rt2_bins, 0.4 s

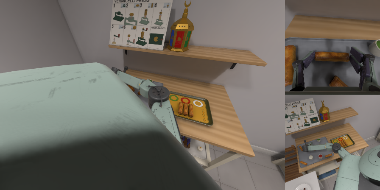R 504 748 29, 64 40 -65, 59 -81 9, 99. Base. Head 58 42. Camera 200 71 514, 39 63 -67, 85 -53 0

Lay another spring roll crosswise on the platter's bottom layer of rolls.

0 128 128 127 128 128 128 58 128 128 128 128 128
